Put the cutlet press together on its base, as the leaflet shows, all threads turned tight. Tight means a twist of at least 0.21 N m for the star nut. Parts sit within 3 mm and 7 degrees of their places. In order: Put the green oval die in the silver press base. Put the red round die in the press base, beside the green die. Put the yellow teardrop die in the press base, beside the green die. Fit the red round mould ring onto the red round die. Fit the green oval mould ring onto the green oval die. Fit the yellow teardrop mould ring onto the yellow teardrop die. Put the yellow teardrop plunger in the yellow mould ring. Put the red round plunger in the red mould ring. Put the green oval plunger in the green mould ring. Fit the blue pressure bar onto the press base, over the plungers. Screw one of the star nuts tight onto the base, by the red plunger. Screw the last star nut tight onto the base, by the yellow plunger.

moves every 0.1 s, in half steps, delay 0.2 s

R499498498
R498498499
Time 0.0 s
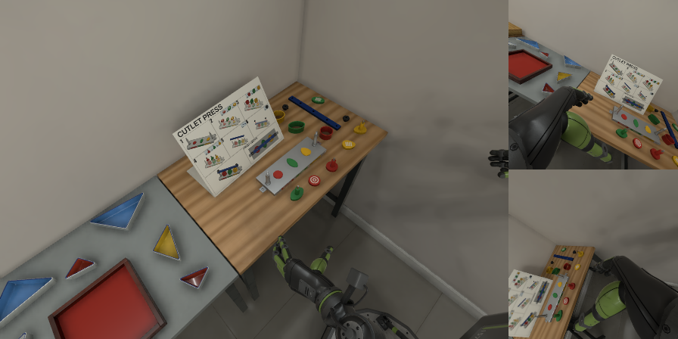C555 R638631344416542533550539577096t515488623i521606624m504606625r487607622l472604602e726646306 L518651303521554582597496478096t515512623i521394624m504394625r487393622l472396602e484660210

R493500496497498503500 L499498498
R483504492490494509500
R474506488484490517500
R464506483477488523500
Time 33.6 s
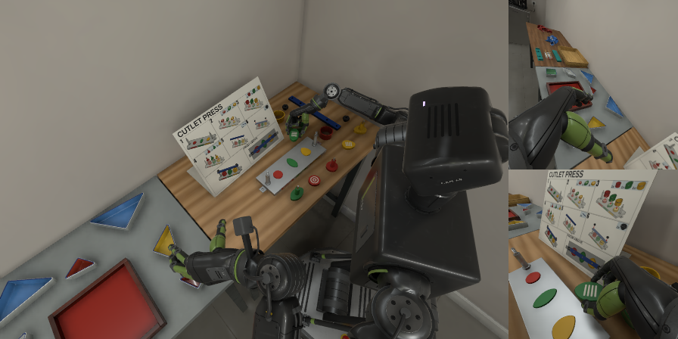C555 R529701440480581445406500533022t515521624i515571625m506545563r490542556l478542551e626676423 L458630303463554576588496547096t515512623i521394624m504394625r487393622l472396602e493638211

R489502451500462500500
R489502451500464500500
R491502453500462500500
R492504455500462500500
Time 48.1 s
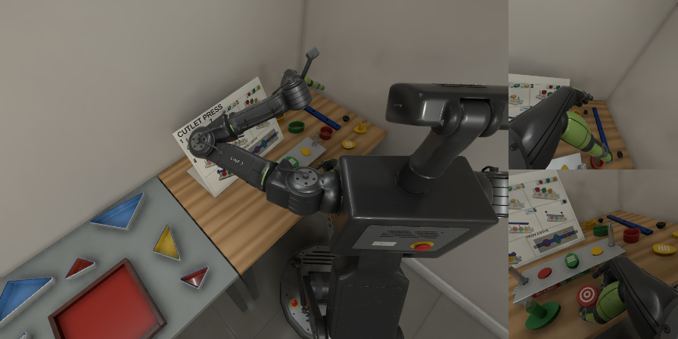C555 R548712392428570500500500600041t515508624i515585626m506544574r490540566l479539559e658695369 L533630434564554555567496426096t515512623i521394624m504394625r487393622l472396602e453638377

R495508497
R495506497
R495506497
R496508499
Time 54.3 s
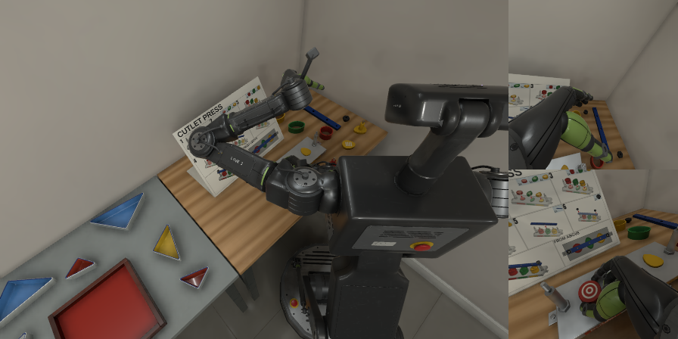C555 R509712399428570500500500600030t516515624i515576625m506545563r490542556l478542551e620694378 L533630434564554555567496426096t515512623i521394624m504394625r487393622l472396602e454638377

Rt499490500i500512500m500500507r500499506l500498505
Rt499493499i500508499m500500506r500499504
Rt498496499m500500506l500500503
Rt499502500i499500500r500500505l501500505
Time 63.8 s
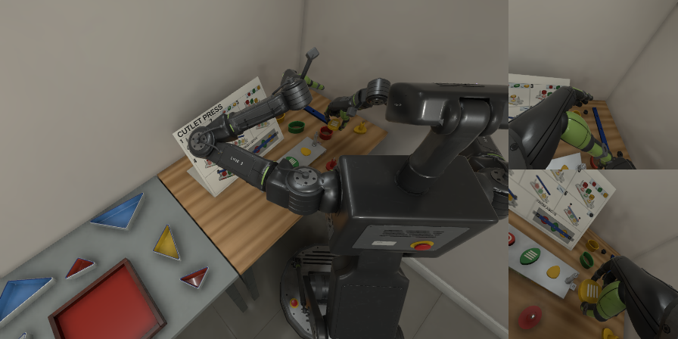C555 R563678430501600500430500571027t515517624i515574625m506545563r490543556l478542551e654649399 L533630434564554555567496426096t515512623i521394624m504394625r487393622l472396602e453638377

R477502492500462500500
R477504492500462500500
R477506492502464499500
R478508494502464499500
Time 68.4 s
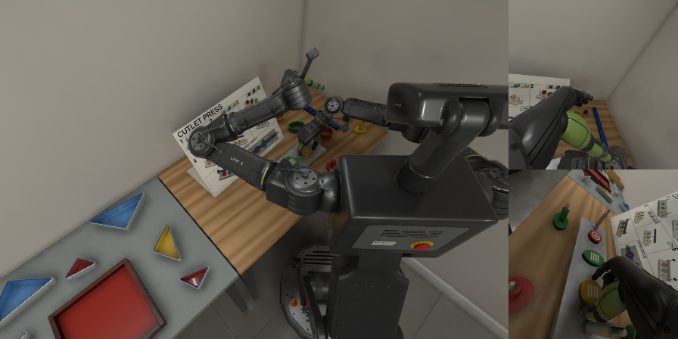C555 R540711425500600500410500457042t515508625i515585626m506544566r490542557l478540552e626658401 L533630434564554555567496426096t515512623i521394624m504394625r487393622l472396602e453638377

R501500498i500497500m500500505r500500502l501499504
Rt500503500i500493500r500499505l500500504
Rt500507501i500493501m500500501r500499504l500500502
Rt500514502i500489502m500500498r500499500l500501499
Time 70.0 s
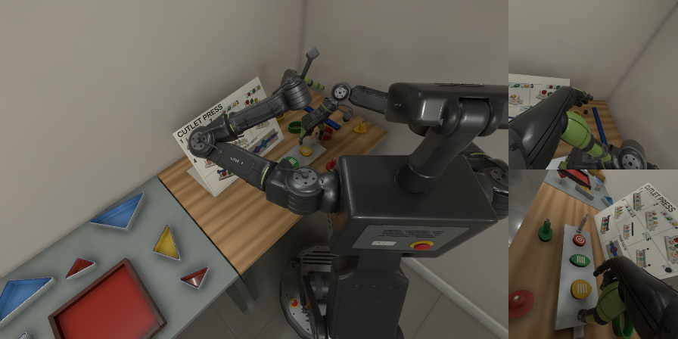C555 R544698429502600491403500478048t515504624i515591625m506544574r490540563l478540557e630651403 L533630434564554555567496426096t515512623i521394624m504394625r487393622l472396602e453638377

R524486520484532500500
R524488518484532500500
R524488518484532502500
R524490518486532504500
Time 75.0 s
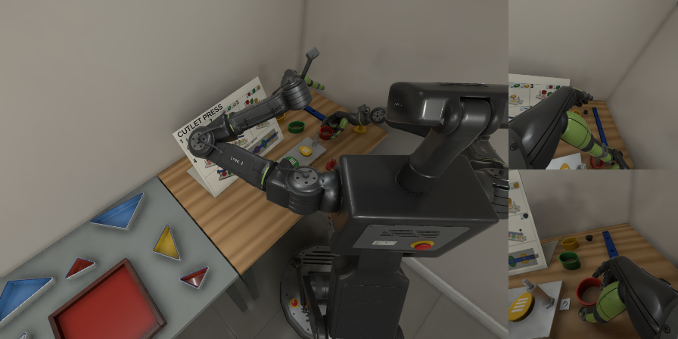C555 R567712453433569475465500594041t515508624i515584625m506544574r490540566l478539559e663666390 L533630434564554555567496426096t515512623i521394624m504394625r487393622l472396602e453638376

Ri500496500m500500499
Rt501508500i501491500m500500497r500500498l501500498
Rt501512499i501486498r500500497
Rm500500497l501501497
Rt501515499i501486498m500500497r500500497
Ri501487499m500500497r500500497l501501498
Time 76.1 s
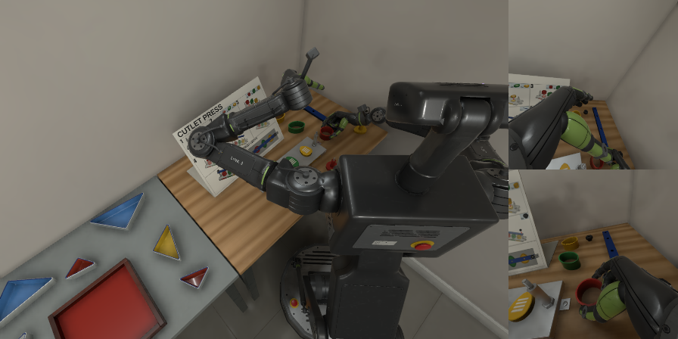C555 R567712453433569475465500594035t515511625i515579626m506544568r490540561l479540555e663666390 L533630434564554555567496426096t515512623i521394624m504394625r487393622l472396602e453638376

R492418486i501486498m500500497l500501498
R481404476m500501498r499501499
R470402465498502501500
R459410455498504501500
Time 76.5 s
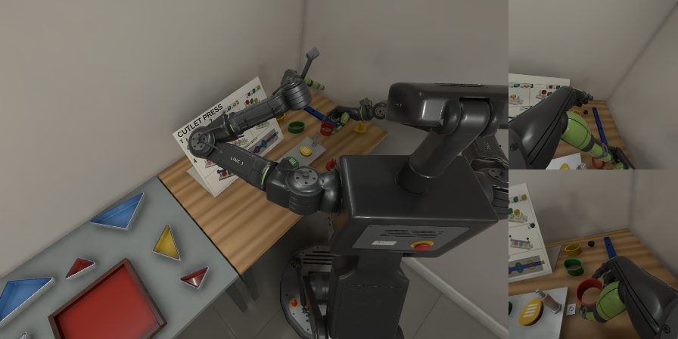C555 R566701452432569475465500594035t515511625i515579626m506544564r490541558l479541552e665658391 L533630434564554555567495426096t515512623i521394624m504394625r487393622l472396602e453638377

R448422446500504500500t500514498r500501499l500501499
R439432438500504500500
R434446431498504501500
R431458428498506501500
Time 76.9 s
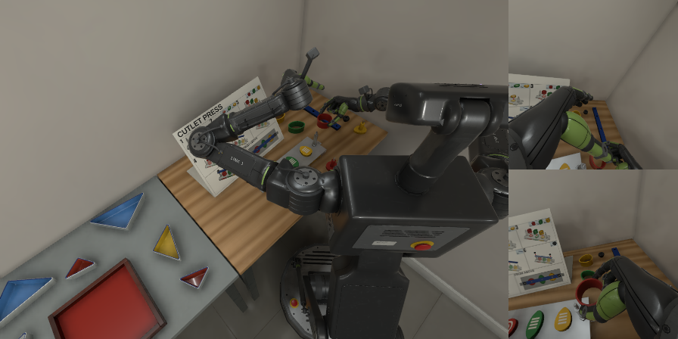C555 R557682444432570477468499595036t515511625i515579625m506545563r490541557l478542551e666646394 L533630434564554555567496426096t515512623i521394624m504394625r487393622l472396602e453638377

R428472426498506501500e452498521
R426484427500506500500
R426500425500506500500
R426510425501508502500
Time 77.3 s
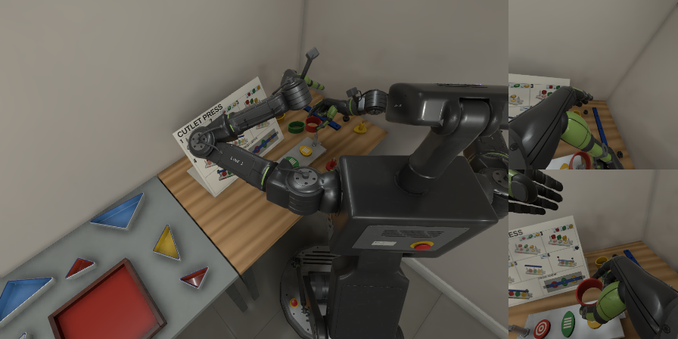C555 R544673431431570480472500596036t515511624i515579625m506545563r490542556l478542551e657644398 L533630434564554555567496426096t515512623i521394624m504394625r487393622l472396602e453638377

R428524426499508502500
R431536430498506501500e418540504
R437552436500504500500e422542496
R443566443500504500500e430554488
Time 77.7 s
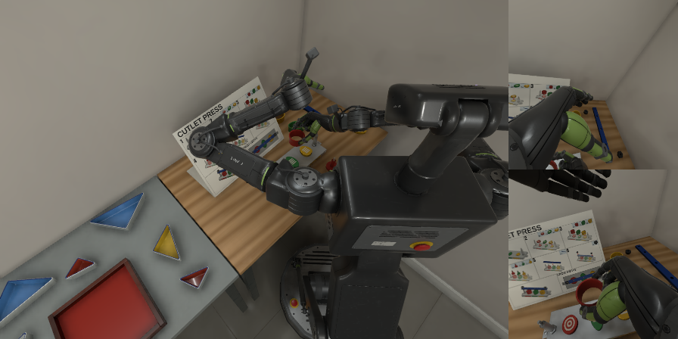C555 R525675414430569484477500597036t515511624i515579625m506545563r490542556l478542551e641651402 L533630434564554555567495426096t515512623i521394624m504394625r487393622l472396602e453638377

R454580454500504500500
R468584465500504500500e461590463
R484572479e480592458
R495552491e494568464
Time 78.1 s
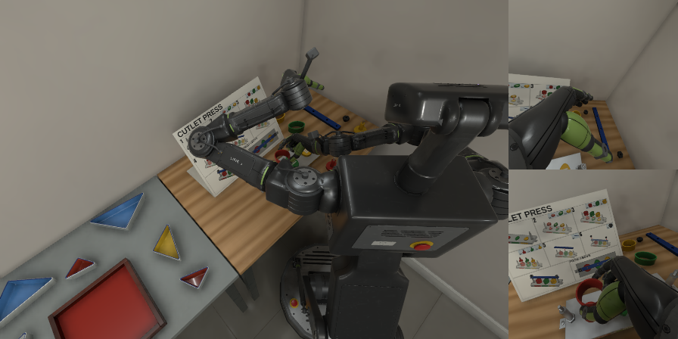C555 R513687403429569486480500598036t515511624i515579625m506545563r490542556l478542551e626662400 L533630434564554555567496426096t515512623i521394624m504394625r487393622l472396602e453638377

R501526498e499534480
R501506498e498512492
Re498502499
hold
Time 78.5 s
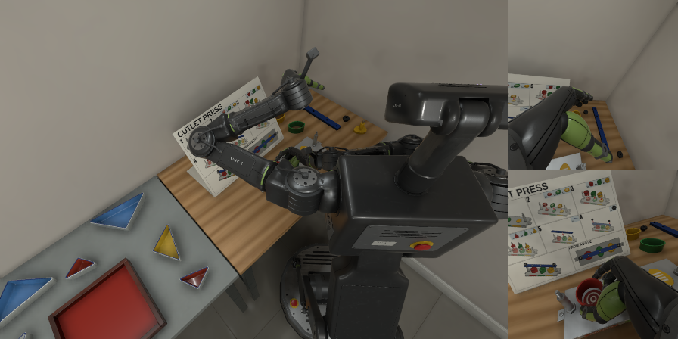C555 R509702399430570486481500598036t514511624i515579625m506545563r490542556l478542551e623677392 L533630434564554555567496426096t515512623i521394624m504394625r487393622l472396602e454638377

R501498498
R502502499
R501506502
R500508500
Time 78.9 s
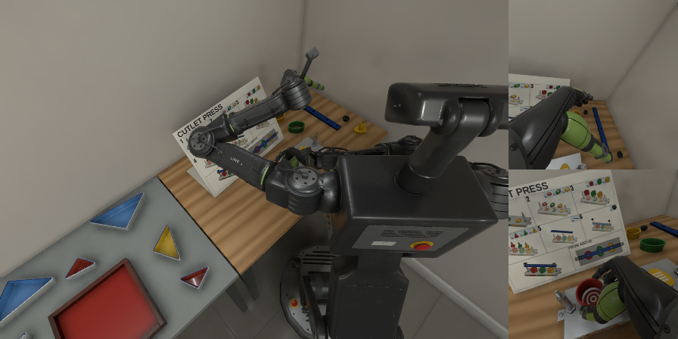C555 R509702399430570486481500598036t514511624i515579625m506545563r490542556l478542551e623677392 L533630434564554555567496426096t515512623i521394624m504394625r487393622l472396602e453638377

R501508498
R503508497
R504508499
R502508499
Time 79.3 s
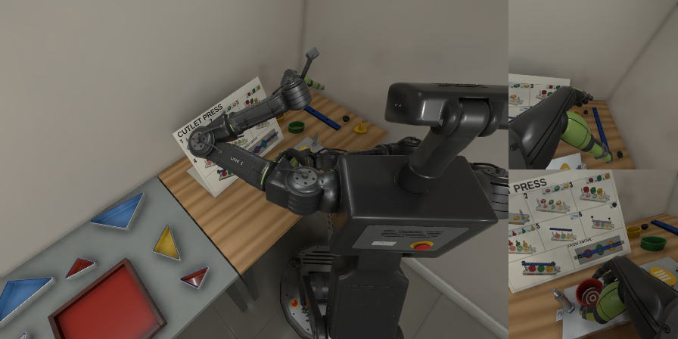C555 R509704399430570486481500598036t514511624i515579625m506545563r490542556l478542551e623678391 L533630434564554555567496426096t515512623i521394624m504394625r487393622l472396602e453638377

R501508498
R501510498
R501510498
hold
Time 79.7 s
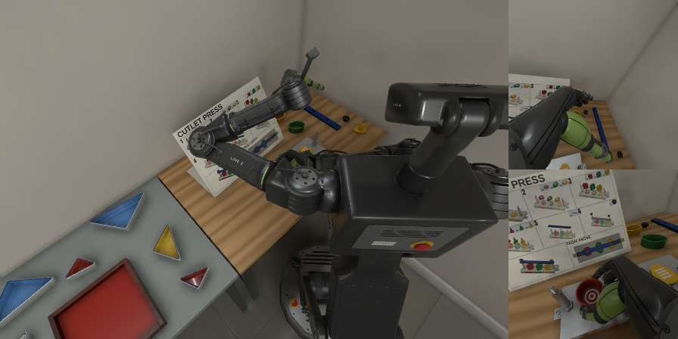C555 R509707399430570486481500598036t514511624i515579625m506545563r490542556l478542551e624680391 L533630434564554555567496426096t515512623i521394624m504394625r487393622l472396602e453638377

hold
R502502499
hold
R501498498500500500500
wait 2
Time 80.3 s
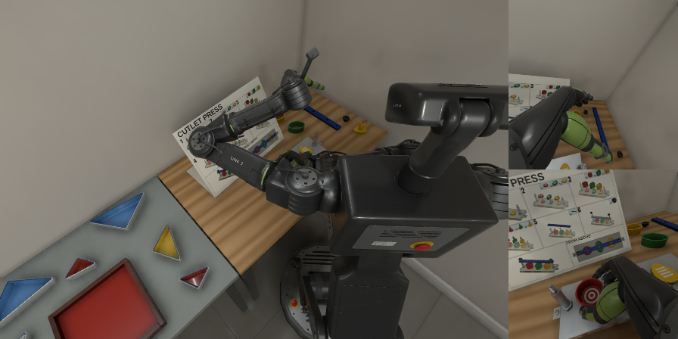C555 R509707399429569487481500598036t515511624i515579625m506545563r490542556l478542551e624681390 L533630434564554555567496426096t515512623i521394624m504394625r487393622l472396602e453638377

hold
R501498498
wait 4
Rt500507500i501493500
R502500499t501500500i500499500
R502502499500502500500t500498500i500502500
Rt500496500i500504500
Rt500493500i500509500m500499503r500499502l500499501
Rt500494500i500508500m500499506r500497503l501498505
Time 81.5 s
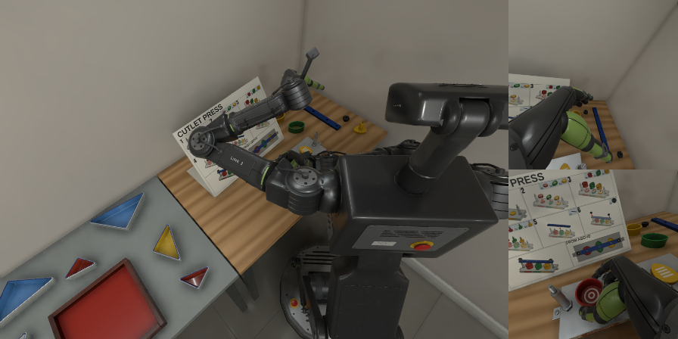C555 R509708399429569487482500598038t515509624i515580626m506545563r490542556l478542551e624681390 L533630434564554555567496426096t515512623i521394624m504394625r487393622l472396602e453638377

Rt500499500r500499506l500499503
Ri500501500m500500506l501498505
Rm500500505r500500503l500500503
Rm500500505r500500502l500500503
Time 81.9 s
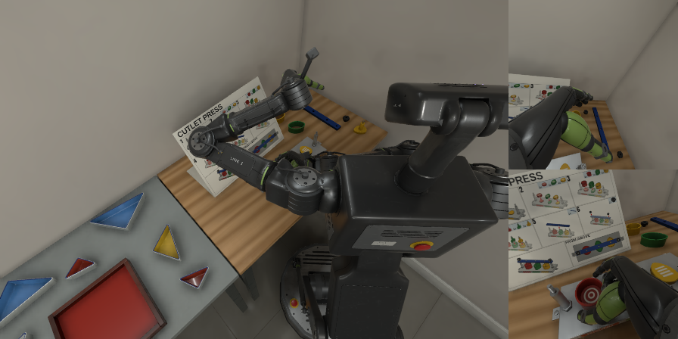C555 R509708400429570487482500598048t515503624i515588626m506544568r490540560l478541554e624681390 L533630434564554555567496426096t515512623i521394624m504394625r487393622l472396602e453638377

R504484499r500500502l500500502
R504460501r500500502
R511446518500498500500r500500502
R522442544500494500500r500500502l501500501e524448533
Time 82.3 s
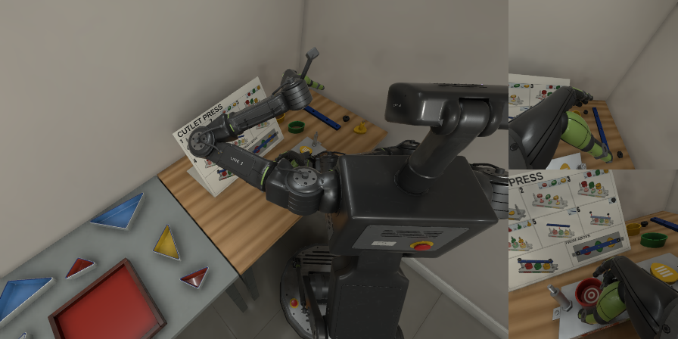C555 R509707399429569487482500598046t515505624i515588626m506544574r490540563l478540558e624681390 L533630434564554555567496426096t515512623i521394624m504394625r487393622l472396602e453638377

R534448570500492500500
R537460581500490500500l500499501
R538474585500490500500
R538482587500490500500e538448519
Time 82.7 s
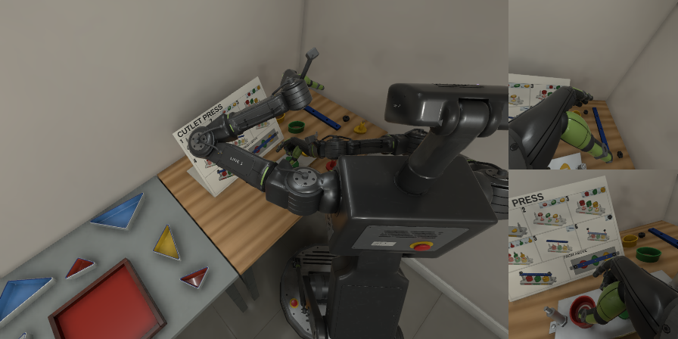C555 R513696409430570485479500598046t515505624i515588626m506544574r490540566l479540559e629671396 L533630434564554555567496426096t515512623i521394624m504394625r487393622l472396602e454638377

R541488588502490499500e533446516
R541494588502490501500e525448514
R541500588501492502500e514452513
R541506588500492500500e505462509
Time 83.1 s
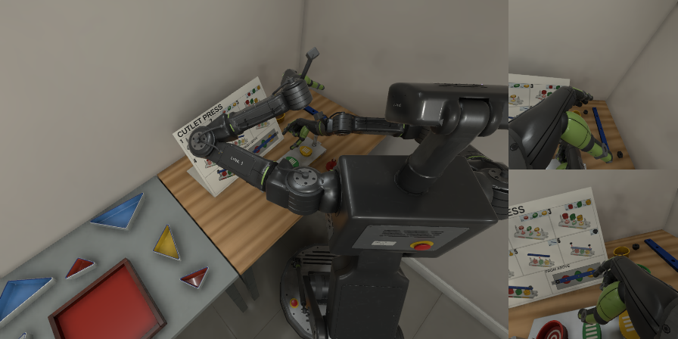C555 R520692426431570479472501596046t515505624i515588626m506544574r490540566l478539560e637660400 L533630434564554555567496426096t515512623i521394624m504394625r487393622l472396602e453638377

R539508591500492500500e491478506
R539514591502492499500e480508501
R538526585502492499500
R534540578502492499500
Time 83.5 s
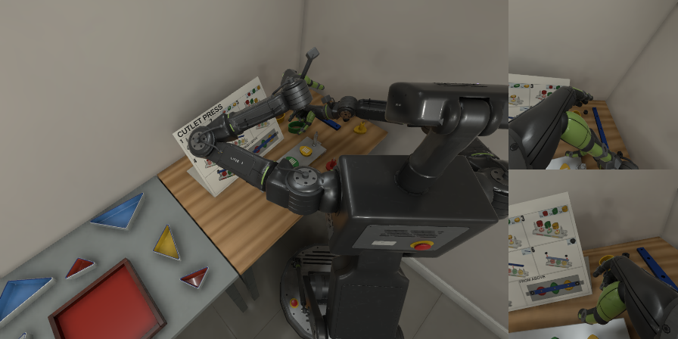C555 R530693448433569474465501594046t515505624i515588626m506544574r490540566l478539560e639652402 L533630434564554555567496426096t515512623i521394624m504394625r487393622l472396602e453638377

R528546559502494501500
R517544533502496501500
R510532514502498499500
hold
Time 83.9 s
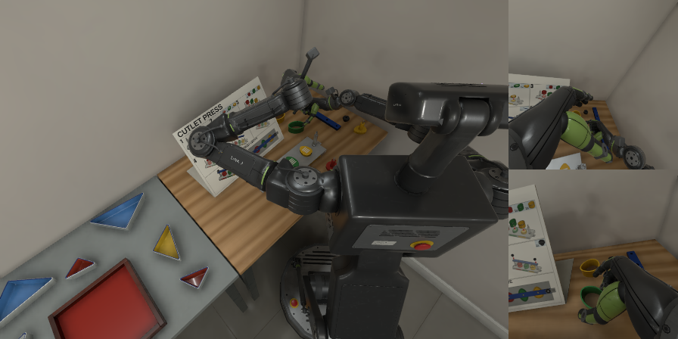C555 R537700463434569471459500591046t515505624i515588626m506544574r490540566l478539560e630661400 L533630434564554555567496426096t515512623i521394624m504394625r487393622l472396602e453638377

hold
R503498497
hold
R499506496
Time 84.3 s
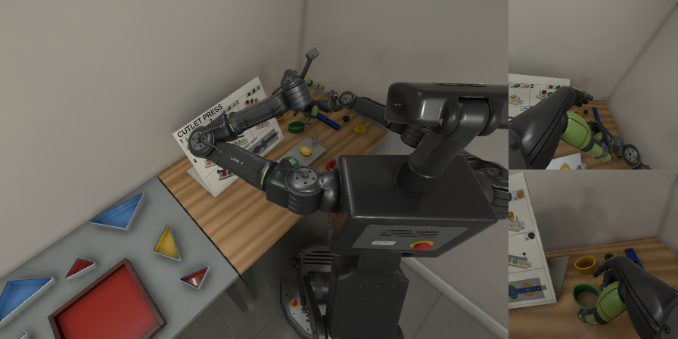C555 R538706466435569470458500591046t515505624i515588626m506544574r490540566l478539560e627663399 L533630434564554555567496426096t515512623i521394624m504394625r487393622l472396602e453638377

R492516492e485498500
R489524489e484500500
R489522491
R491518490
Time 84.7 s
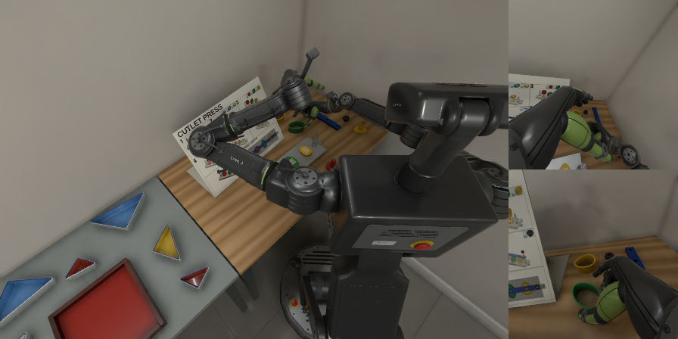C555 R538707466435569470458500591046t515505624i515588626m506544574r490540566l478539560e626663399 L533630434564554555567496426096t515512623i521394624m504394625r487393622l472396602e453638377

R496510493
R499504496500500500500
R501500498
hold
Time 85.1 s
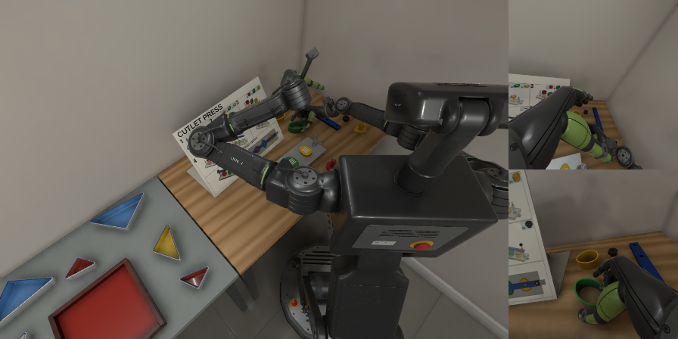C555 R535712464435569470458500591046t515505624i515588626m506544574r490540566l478539560e624665398 L533630434564554555567496426096t515512623i521394624m504394625r487393622l472396602e453638377

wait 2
R501496496t500505500i500496500
R499496496
Rt500505500i500496500
Rt500504500i500496500
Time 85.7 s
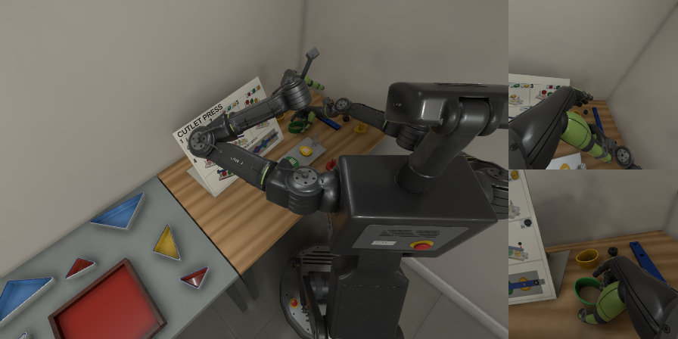C555 R535713464435569470458500591045t515506624i515587626m506544574r490540566l478539560e623665398 L533630434564554555567496426096t515512623i521394624m504394625r487393622l472396602e453638377

Rt500504500i500496500
Rt500504500i500495500
Rt500504500i500495500
Rt500504500i500495500
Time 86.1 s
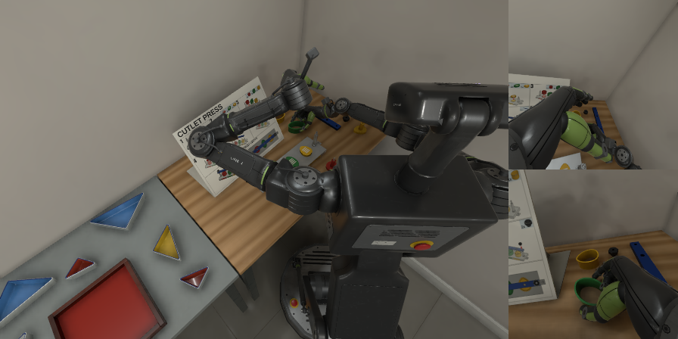C555 R534713464435569470458500591036t515512624i515582626m506544574r490540566l478539560e623665398 L533630434564554555567496426096t515512623i521394624m504394625r487393622l472396602e453638377

Rt500499500i500499500
Rt500504500i500495499m500500499
Rt501509499i501490498m500500497r500500497l501501498
Rt501514498i501488498
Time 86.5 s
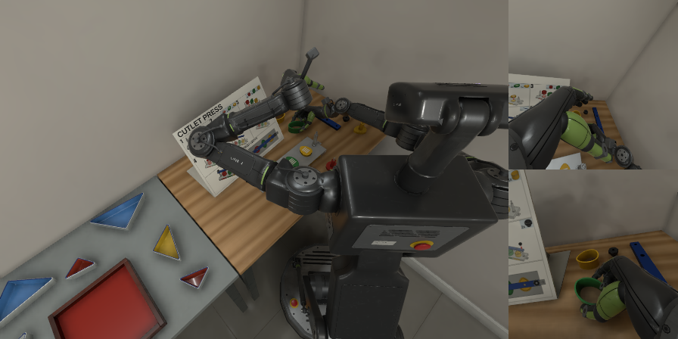C555 R534713464435569470458500591033t515513624i515579626m506544574r490540566l478539560e623665398 L533630434564554555567496426096t515512623i521394624m504394625r487393622l472396602e453638377

Rm500500497r500500497l501501497
R503498495t501514498i501487498m500500497r500500497
Rm500500497r500500497l500500498
Rm500500497r500500497l500500498
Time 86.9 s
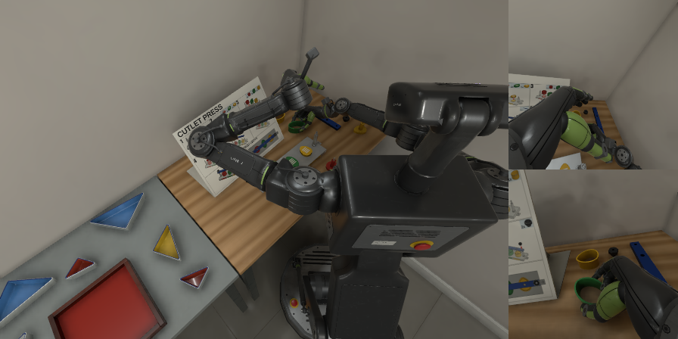C555 R534713464435569470458500591030t515515624i515577625m506544571r490540563l479540557e623665398 L533630434564554555567496426096t515512623i521394624m504394625r487393622l472396602e453638377

Rm500500497r500500497l500500498
hold
Rm500500497r500501497l500501498
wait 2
Rm500501498r500501499l500501498
